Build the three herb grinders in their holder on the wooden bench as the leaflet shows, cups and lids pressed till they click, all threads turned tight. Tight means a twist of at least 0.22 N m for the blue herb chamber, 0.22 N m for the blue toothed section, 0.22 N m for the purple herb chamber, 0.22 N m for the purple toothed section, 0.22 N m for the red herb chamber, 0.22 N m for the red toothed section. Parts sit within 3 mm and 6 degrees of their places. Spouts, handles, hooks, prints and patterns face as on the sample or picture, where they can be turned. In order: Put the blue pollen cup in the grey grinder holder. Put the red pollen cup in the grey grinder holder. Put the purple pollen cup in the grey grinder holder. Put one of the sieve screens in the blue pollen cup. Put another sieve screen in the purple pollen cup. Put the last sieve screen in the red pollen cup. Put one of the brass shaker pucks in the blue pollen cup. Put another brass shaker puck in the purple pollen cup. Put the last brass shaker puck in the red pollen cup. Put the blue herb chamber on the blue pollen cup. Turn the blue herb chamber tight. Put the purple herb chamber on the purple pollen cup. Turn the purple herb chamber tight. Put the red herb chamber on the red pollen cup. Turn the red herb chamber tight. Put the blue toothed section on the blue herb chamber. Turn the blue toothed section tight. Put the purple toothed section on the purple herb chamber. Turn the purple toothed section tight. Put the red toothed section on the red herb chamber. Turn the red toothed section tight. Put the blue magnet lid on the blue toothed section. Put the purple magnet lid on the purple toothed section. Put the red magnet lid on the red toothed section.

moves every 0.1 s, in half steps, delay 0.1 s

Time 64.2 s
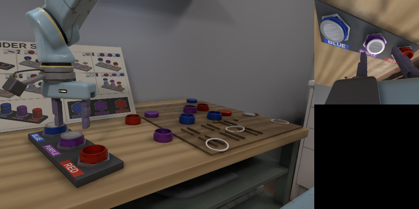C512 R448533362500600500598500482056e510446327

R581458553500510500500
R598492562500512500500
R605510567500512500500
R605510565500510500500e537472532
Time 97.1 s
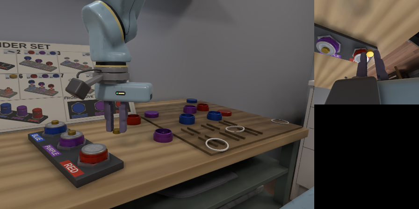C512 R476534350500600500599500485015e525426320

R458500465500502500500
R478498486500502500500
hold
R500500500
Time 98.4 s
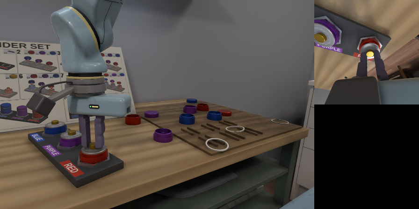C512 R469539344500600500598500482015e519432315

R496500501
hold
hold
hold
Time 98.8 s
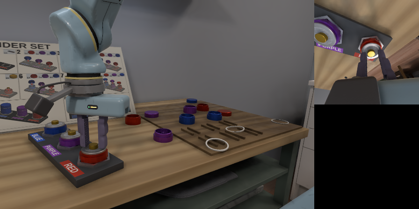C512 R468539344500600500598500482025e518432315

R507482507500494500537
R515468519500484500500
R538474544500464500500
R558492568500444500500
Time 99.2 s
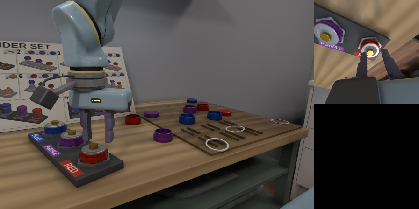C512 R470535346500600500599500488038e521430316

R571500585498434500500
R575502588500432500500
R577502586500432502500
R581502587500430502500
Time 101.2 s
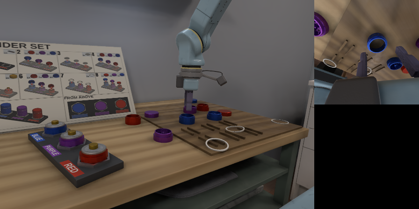C512 R525536409500600500505500600062e560425368

R502536500
R500536500
R500530500
R500520502
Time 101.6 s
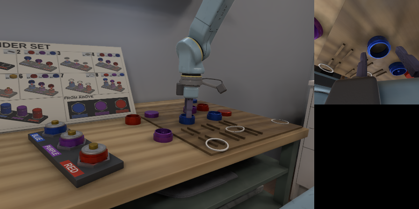C512 R525543409500600499505501600062e558428372

R502510502
R500504502500500500460
R500500500500500500460
R500500500500500500460
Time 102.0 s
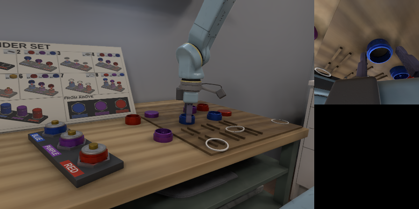C512 R525546410500600499505501600061e557430373

R500500502500500500460
R500500502500500500490
R500500500500500500490
R500500500500500500490
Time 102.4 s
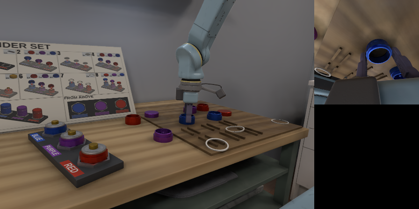C512 R525546410500600499505501600051e557430373

hold
hold
hold
R493480497500494500500
R480464490500486500500
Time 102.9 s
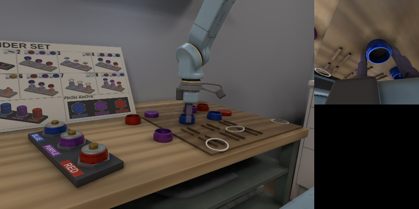C512 R525546410500600499505501600051e557430373

R452464476502464500500
R423474465500442500500
R406480457500430500500
R402482459500428502500
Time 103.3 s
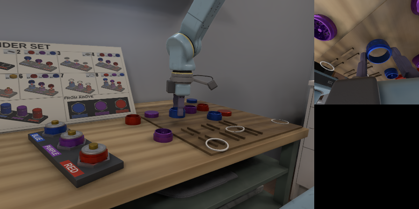C512 R515539405500600500479500598051e555428369

R402484461500428502500
R399484462500426500500
R395484463500426500500
R397484466500428502500
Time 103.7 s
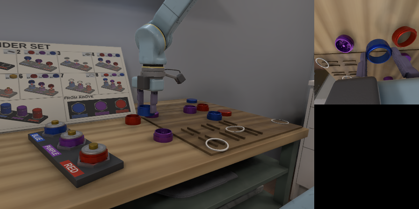C512 R494535396501600500430501571051e548431368

R396484468500428502500
R392484469500426502500
R390484468500426502500
R390486470502428502500
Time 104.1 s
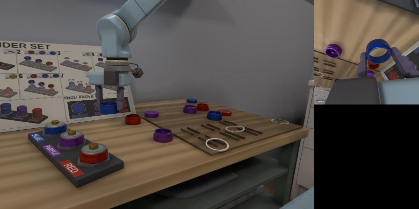C512 R471532389501600500403501524051e537439368

R390490470502430502500
R397496472500434500500
R427510480500452500500
R457522490500472502500
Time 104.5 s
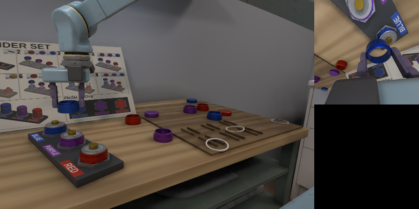C512 R447529382501600500404501473051e523453364

R482518499500488502500
hold
hold
hold
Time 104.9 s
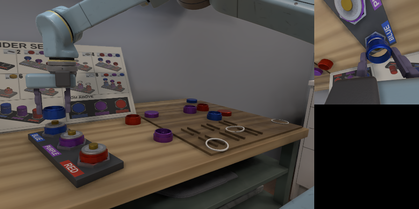C512 R441533380500600500408500460051e518459363

R499510504
R497520506
R497524504
R500520502
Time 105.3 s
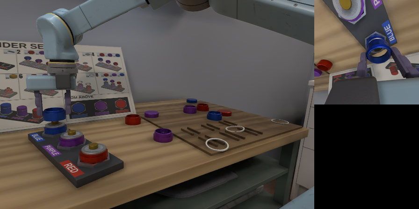C512 R441534381500600500408500460051e518460364

R500516500502500500500
R500514500
R500508500
hold
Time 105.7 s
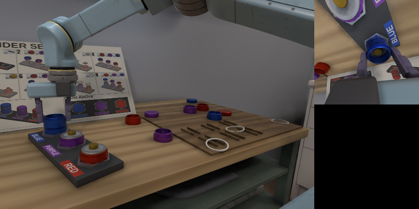C512 R441538381500600501408500460051e517462364

hold
hold
R503502494498526500500
R504504489498554500500
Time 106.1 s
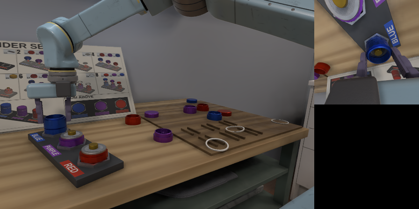C512 R441538381500600500407501462051e517462364

R503504482500578500500e490478469
R500504480498594500500e485480462
R496504477498602500500e484486466
R490504478500604498500e485494471
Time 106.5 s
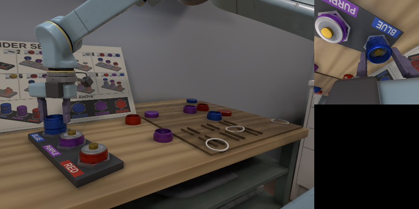C512 R442538377500600500403500522051e515459359

R487506481500604498500e483502472
R483506484498604500500e479508470
R480506488498604500500e476512469
R477506493498606498500e477520473
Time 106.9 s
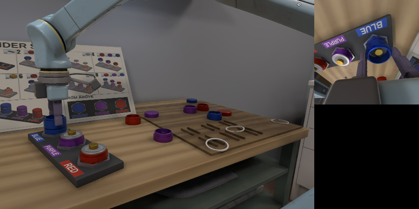C512 R439538373500600501446499584051e512457352

R474506497498610498500
R473506503498612500500
R474506509498614500500
R475508515498614500500
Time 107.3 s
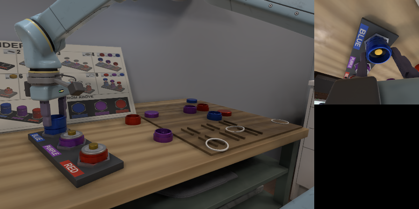C512 R434538372500600501526499597051e507461346

R477508522498614500500
R482508527498614500500
R488508530500614502500
R494508531500612502500
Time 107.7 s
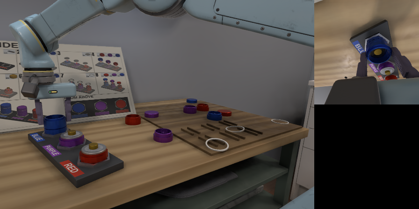C512 R430538375501600500590499543051e503470343

R500508533500610500500
R504508533500608500500
R510508533500610500500
R517508530502610500500
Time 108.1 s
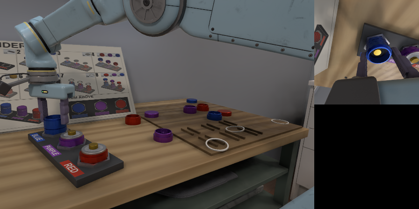C512 R429538380500600500593500463051e501476344

R519508526502610498500
R524508523500608498500
R527508518500608498500
R528508512500608498500
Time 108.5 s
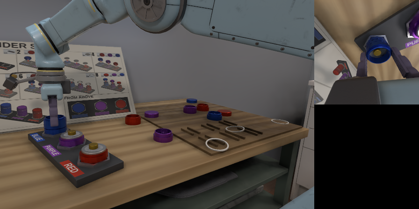C512 R432538383499600500536500407051e501474344

R529508508501610496500
R530508502501612496500
R529508496500614498500
R524508492500600498500
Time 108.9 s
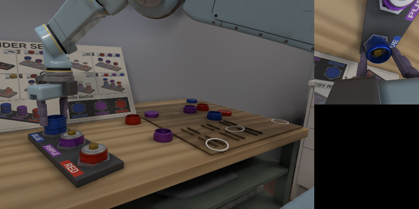C512 R438538384499600500455500411051e501469338

R518508493498582498500
R513508496498552498500
hold
hold
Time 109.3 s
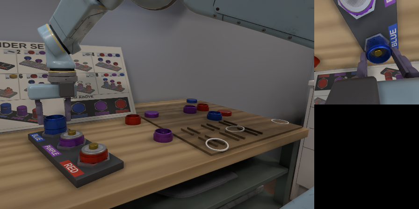C512 R440538382499600500417500444051e500467331

R506504503500500498511
R505502505500496498500
R500498508498474498500
R492496511498446500500
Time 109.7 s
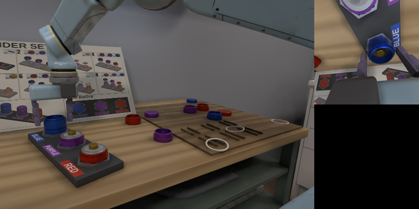C512 R441539382500600501419501441062e500467331

R485500513500418500500
R479502514500398500500
R473502511500388500500
R470502506498390502500
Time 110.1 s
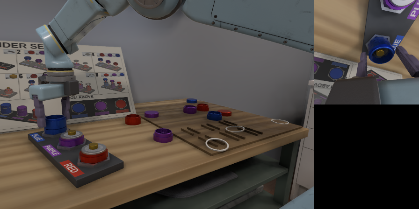C512 R437538385501600501471501404062e501469338

R472500499498392502500
R474502495500396500500
R476500487500396500500
R477502483500396500500
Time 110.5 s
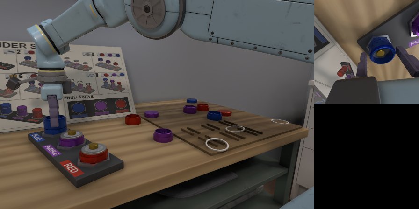C512 R431539385500600500549500413062e502476345

R481500480500396502500
R486500477500392502500
R491500474500390500500
R497502471500388500500
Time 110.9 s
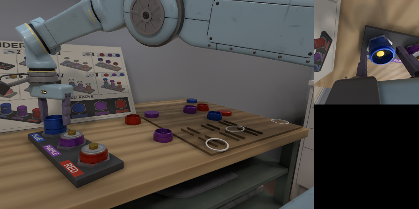C512 R428539380500600500597500475062e501480346

R504502470500386500500
R510498469500384502500
R514500472500384502500
R521498478500384500500
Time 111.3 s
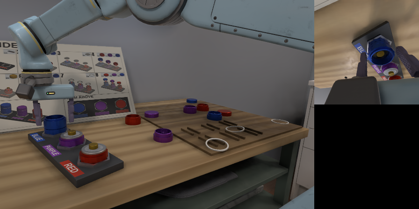C512 R429539374500600500582500557062e502473344

R524500482500386500500
R527500487500386502500
R530500494500386502500
R530498502500386502500
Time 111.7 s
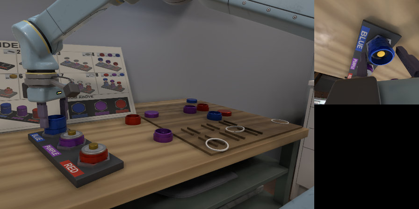C512 R434539371500600500510500600062e506463345

R529500508500388502500
R526500513502390502500
R523500517502392502500
R519500520500394500500
